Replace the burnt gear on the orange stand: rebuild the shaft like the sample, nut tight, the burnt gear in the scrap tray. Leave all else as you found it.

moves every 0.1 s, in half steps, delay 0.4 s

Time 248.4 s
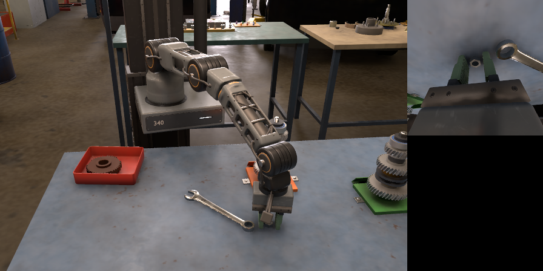C528 R543658427500600500401500511028e503579496

R498500500500500500492
hold
R500500500
hold
R500498500
R500486500
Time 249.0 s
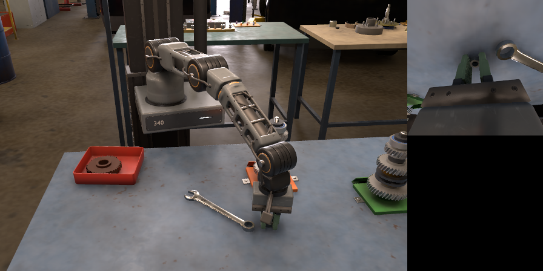C528 R543658427500600500401500511018e503579496

R500470500
R502448504500498500500
R501432510500496500500
R502416518500494500500
R503410526500490500500
R506410537500486500500
R507414547502484500500
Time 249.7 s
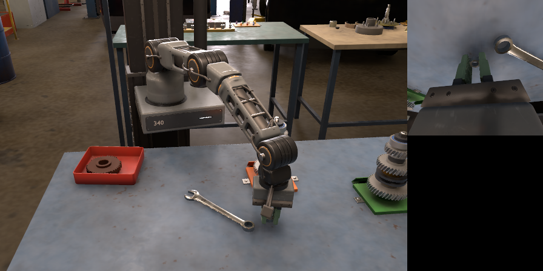C528 R543650428500600500400500510018e502569497

R510420557502480500500
R513428566500476500500
R513434572500474500500
R514436576502472500500
R514440576502470502500
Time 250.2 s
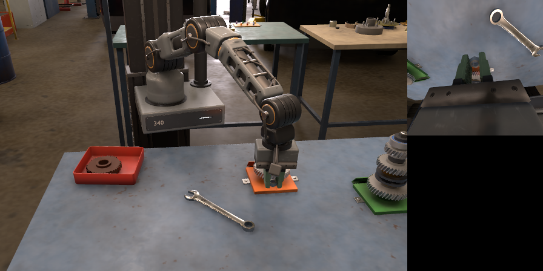C528 R545627437500600500400500498018e501546506

R516444578500470502500
R516448580500472500500
R514454578502472500500
R513466568502474500500
R510482555502478500500
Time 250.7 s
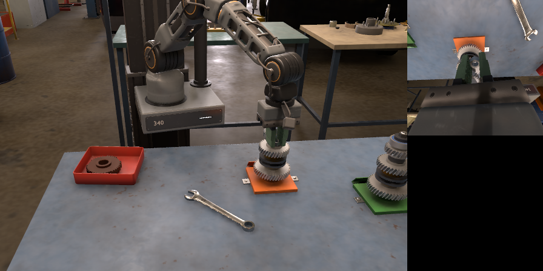C528 R548609457500600500404500472018e498528521

R506500537500486500500
R504514521500492500500
hold
hold
R500500500
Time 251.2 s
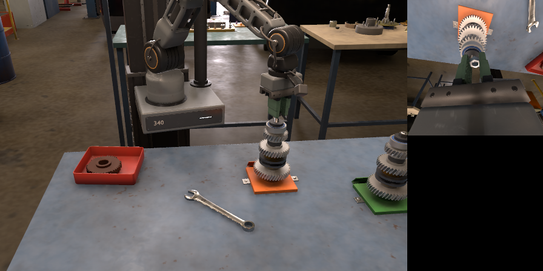C528 R552600475500600500413500451018e495520532

hold
R500502500
R500506498
R500512498
R500512500
R500510500
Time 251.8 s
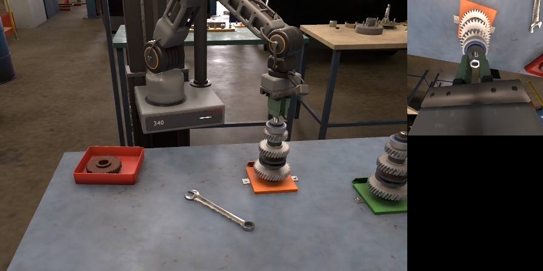C528 R552602477500600500414500449018e496520532

R500508500
R500510500
hold
hold
R500504500500524500500
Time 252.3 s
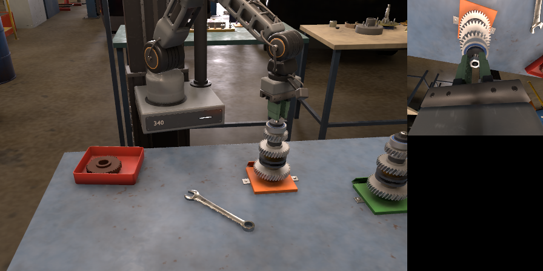C528 R552605476500600500414500449018e496521531

R500504500500550500500
R500504500500578500500
R500504500500600500500
R500504500500610500500
R500504500500612500500
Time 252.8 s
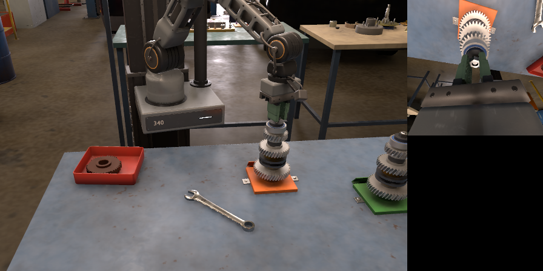C528 R552605476500600500408500460018e497521531

R500504500500612500500
R500504500500612500500
R500504500500610500500
R500504500500612500500
R500504500500612500500
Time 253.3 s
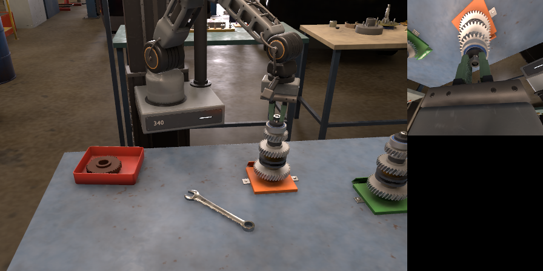C528 R552606476500600500408500540018e497521531

R500504500500612500500
R500504500500612500500
R500504500500612500500
R500504500500612500500
R500504500500612500500
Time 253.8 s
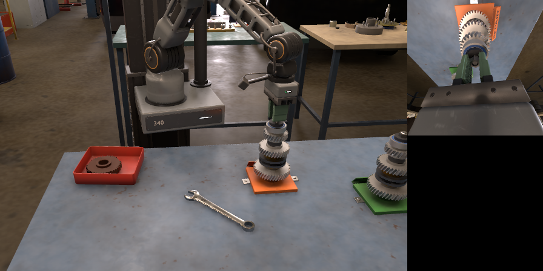C528 R552606476500600500497500600018e496521531

R500504500500610500500
R500504500500612500500
R500504500500612500500
R500504500500612500500
R500504500500610500500
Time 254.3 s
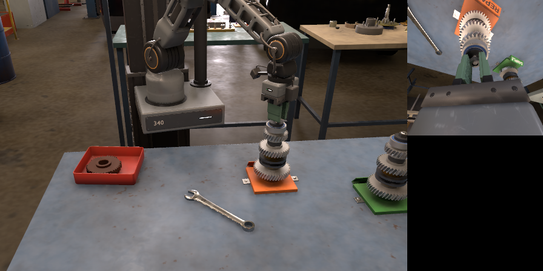C528 R552606476500600500578500563018e496521531

R500504500500610500500
R500504500500612500500
R500504500500612500500
R500504500500610500500
R500504500500612500500
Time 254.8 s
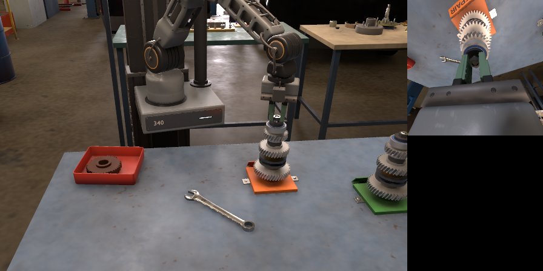C528 R552606476500600500590500457018e496521531

R500504500500614500500
R500504500500610500500
R500504500500590500500
R500504500500566500500
R500504500500536500500
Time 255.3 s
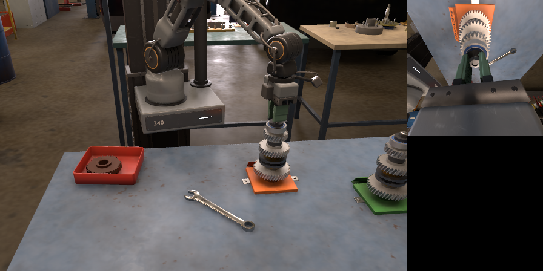C528 R552606476500600500520500402018e497521531

R500504500500512500500
hold
hold
R500500500
hold
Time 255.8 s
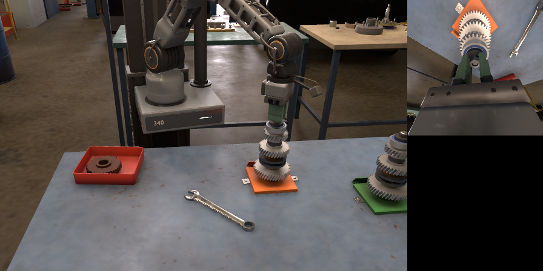C528 R552606476500600500452500412018e497521531

hold
hold
R500500500500500500510
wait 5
R500500500500492500500
R500502500500470500500
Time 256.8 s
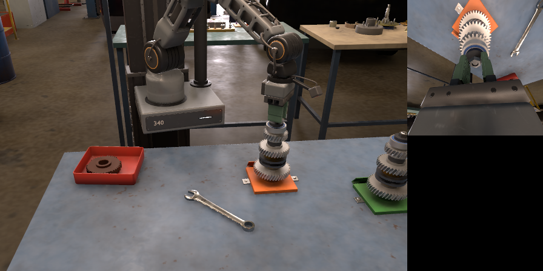C528 R552606476500600500451500413028e497521531

R500502500500444500500
R500502500500418500500
R500500500500402500500
R500500500500394500500
R500500500500392500500
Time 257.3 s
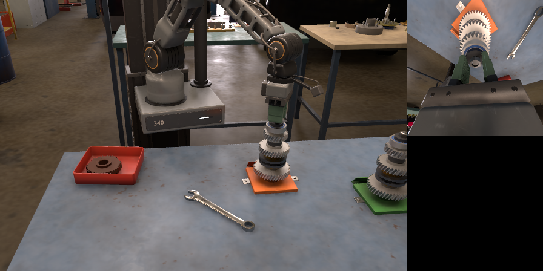C528 R552606476500600500471500404028e497521531

R500500500500392500500
R500498500500392500500
R500498500500392500500
R500500500500394500500
R500500500500394500500
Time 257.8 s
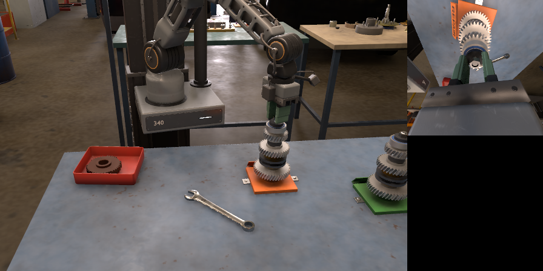C528 R552606476500600500563500422028e497521531

R500500500500392500500
R498498500500392500500
R498498500500394502500
R500500500500392502500
R502500500500392500500
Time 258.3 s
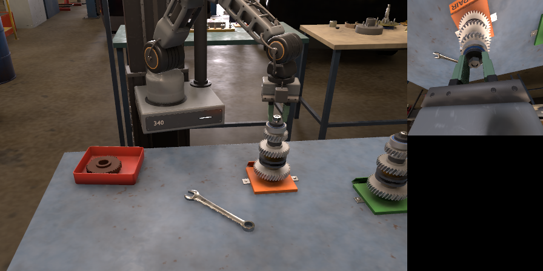C528 R552606476501600500599499511028e497521531

R500500500500392500500
R498500500500394500500
R500500500500392500500
R500500500500392500500
R500498500500394500500
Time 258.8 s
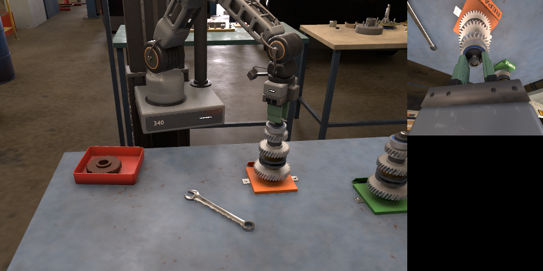C528 R552606476500600500544500590028e497521531

R500498500500392500500
R500498500500392500500
R500500500500392500500
R500500500500392500500
R500500500500400500500
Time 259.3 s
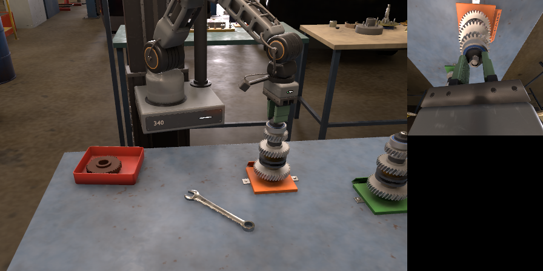C528 R552606476500600500449500586028e496521531

R500500500500420500500
R500500500500446500500
R500500500500474500500
hold
hold
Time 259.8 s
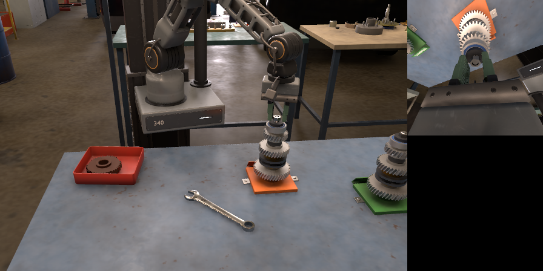C528 R552606476500600500401500511028e497521531

R498500500500500500485
hold
hold
hold
hold
hold
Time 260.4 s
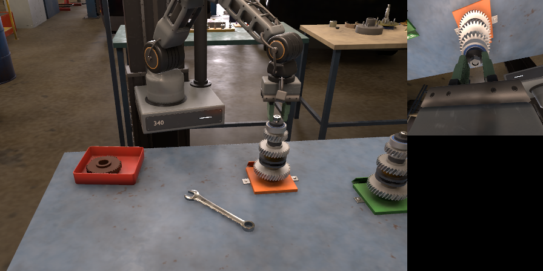C528 R552606476500600500400500499028e496521531

hold
hold
R500500500500508500492
R500500500500530500500
R500500500500556500500
R500500500500582500500
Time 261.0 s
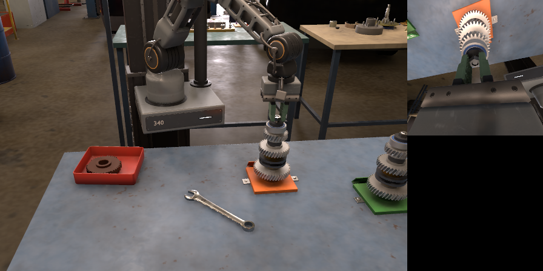C528 R552606476500600500400500499018e496521531

R500500500500600500500
R500500500500608500500
R500500500500608500500
R500500500500606500500
R500500500500608500500
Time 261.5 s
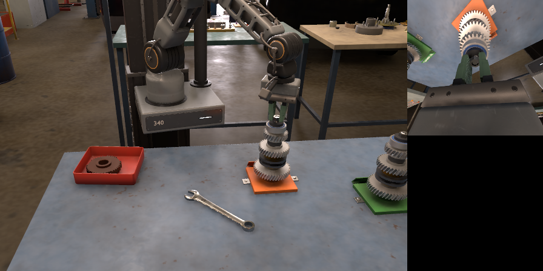C528 R552606476500600500416500555018e496521531

R500500500500608500500
R500500500500610500500
R500500500500608500500
R500500500500608500500
R500500500500608500500
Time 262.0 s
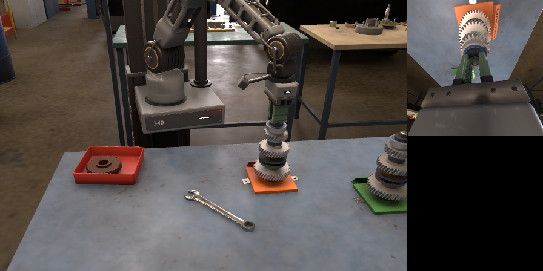C528 R552606476500600500491500600018e496521531

R500500500500608500500
R500500500500608500500
R500500500500608500500
R500500500500606500500
R500500500500608500500
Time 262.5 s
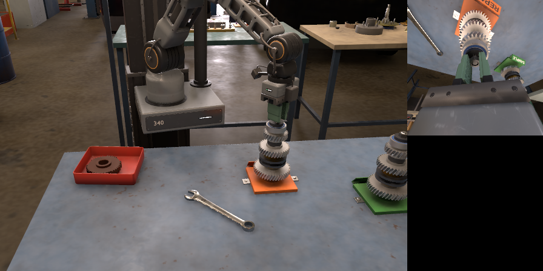C528 R552606476500600500585500553018e497521531

R500500500500608500500
R500500500500608500500
R502500500500608500500
R502500500500608500500
R502500500500608500500
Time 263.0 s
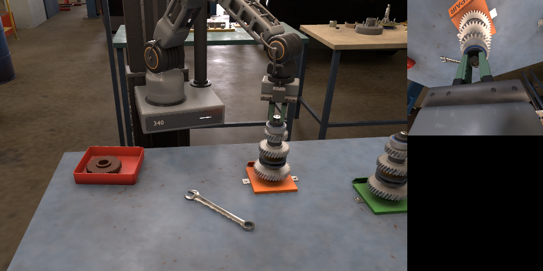C528 R552606476500600500594500466018e497521531

R502500500500610500500
R502500500500608500500
R502500500500600500500
R502500500500580500500
R502500500500554500500
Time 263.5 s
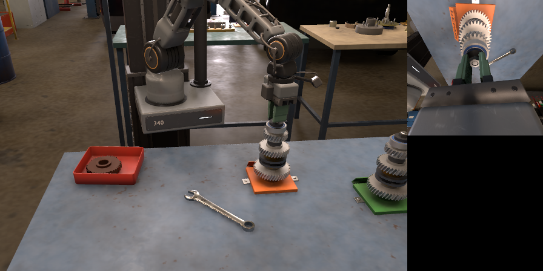C528 R552606476500600500511500401018e497521531

R502500500500526500500
hold
hold
R502500500500498500510
hold
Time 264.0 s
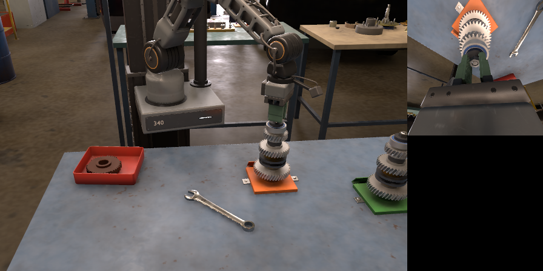C528 R552606476500600500451500413018e497521531

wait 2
R500500500500500500500
hold
R498500500500498500500
R500500500500480500500
R500500500500458500500
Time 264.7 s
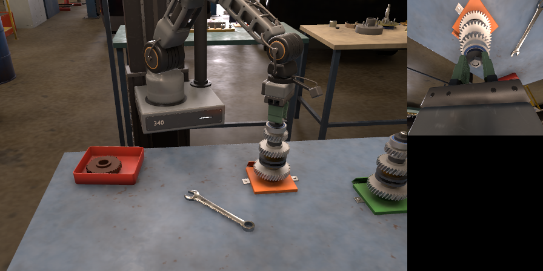C528 R552606476500600500451500413028e497521531

R500500500500430500500
R500500500500406500500
R500498500500396500500
R500498500500392500500
R500500500500392500500
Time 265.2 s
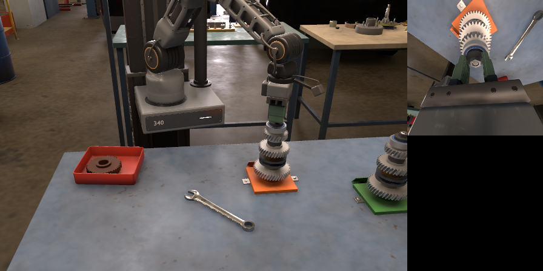C528 R552606476500600500471500404028e497521531

R500500500500392500500
R498500500500394500500
R498500500500392500500
R500500500500392500500
R500500500500392500500
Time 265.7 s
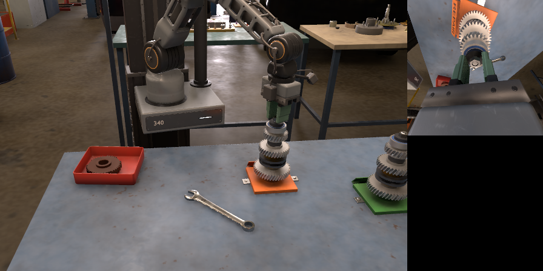C528 R552606476500600500570500429028e497521531

R500500500500392500500
R500500500500392500500
R500500498500392502500
R500500500500392502500
R500500500500392500500
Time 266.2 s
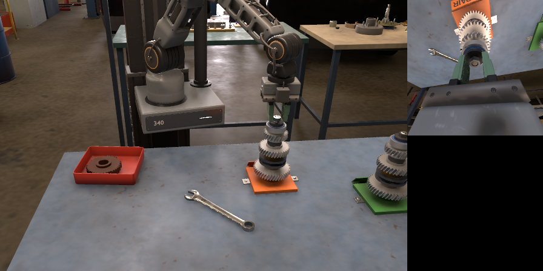C528 R552606476501600500598500520028e496521531

R500500500500394500500
R500500500500392500500
R500500500500392500500
R500500500500392500500
R498500500500392500500
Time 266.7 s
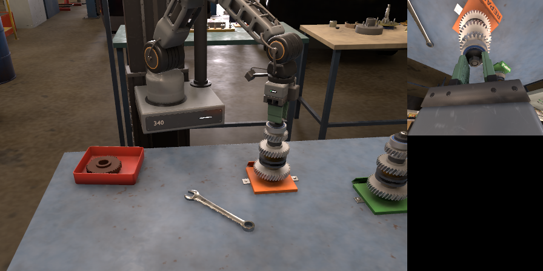C528 R552606476500600500544500590028e497521531

R500500500500392500500
R500498500500392500500
R500500500500394500500
R500500500500394500500
R500500500500408500500
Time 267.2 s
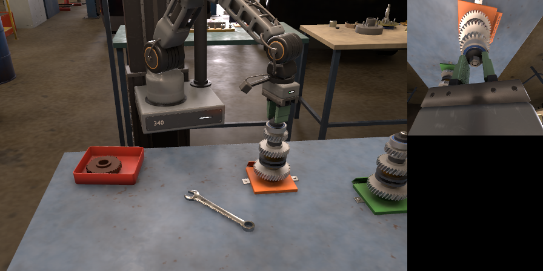C528 R552606476500600500440500580028e497521531

R500500500500432500500
R500500500498460500500
hold
R500500500500498500500
hold
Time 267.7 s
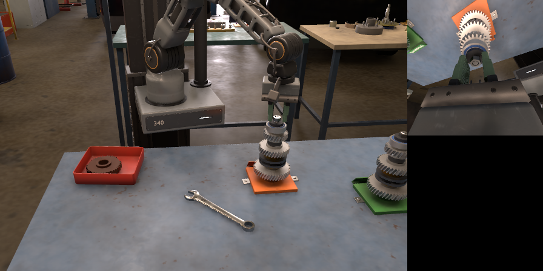C528 R552606476500600500400500506028e497521531

R498500500500500500485
hold
hold
hold
hold
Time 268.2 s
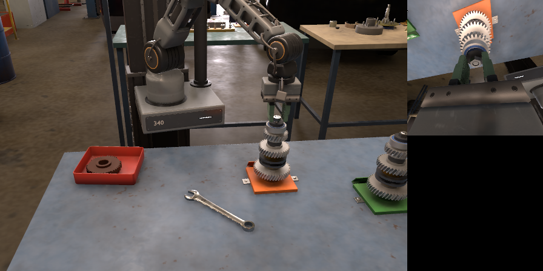C528 R552606476500600500400500499028e497521531

hold
R500500500500502500500
R500500500500518500500
R500500500500542500492
R500500500500570500500
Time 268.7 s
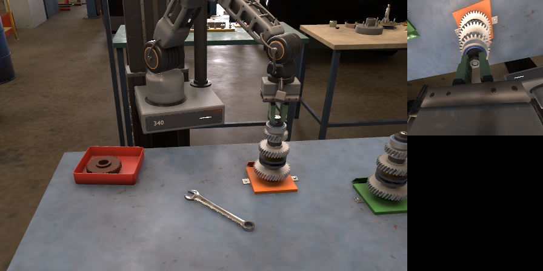C528 R552606476500600500400500499018e496521531

R500500500500592500500
R500500500500604500500
R500500500500608500500
R500500500500610500500
R500500500500606500500
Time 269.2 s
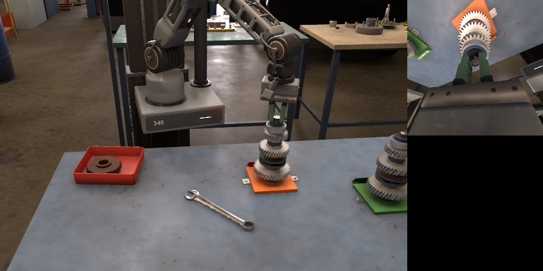C528 R552606476500600500412500547018e497521531

R500500500500608500500
R500500500500608500500
R500500500500610500500
R500500500500608500500
R500500500500608500500
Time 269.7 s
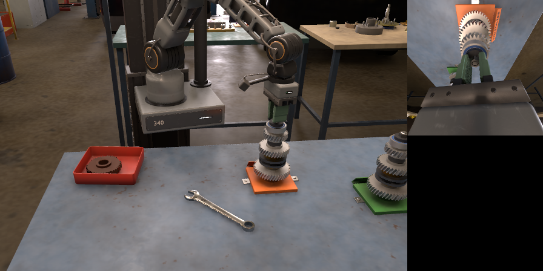C528 R552606476500600500491500600018e497521531

R500500500500606500500
R500500500500608500500
R500500500500608500500
R500500500500608500500
R500500500500606500500
